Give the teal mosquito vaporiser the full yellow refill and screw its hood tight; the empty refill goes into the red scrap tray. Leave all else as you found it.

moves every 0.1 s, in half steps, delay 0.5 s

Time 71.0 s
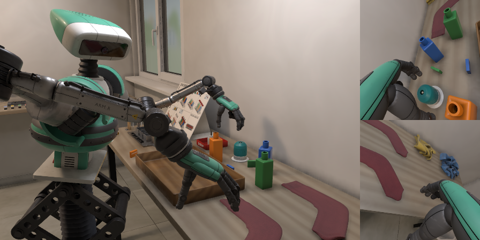C515 R517595415500600501600500506096t515488623i521606624m504606625r487607622l472604602e413519407 L557601600501600500415501553080t515501624i524406625m506405625r490460565l479460558e463587632

hold
hold
L499500502
hold
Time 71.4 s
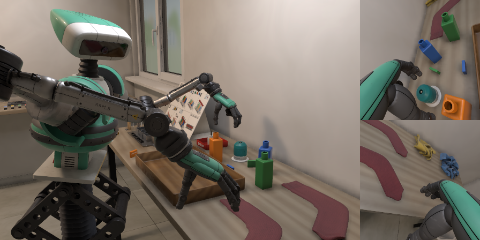C515 R517596415500600501600500506096t515488623i521606624m504606625r487607622l472604602e413519407 L555599600501600500415501553080t515501624i524406625m506405625r490460566l478461559e462586633

hold
hold
hold
hold
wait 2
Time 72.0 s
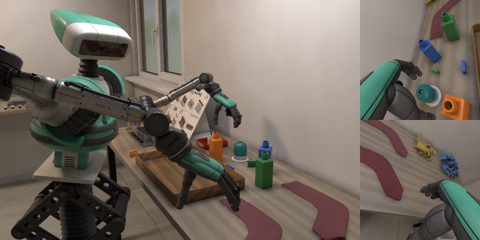C515 R517596415500600501600500506096t515488623i521606624m504606625r487607622l472604602e413519407 L555599600500600500415501553080t515501624i524406625m506405625r490460566l478461559e462586633

hold
hold
hold
hold
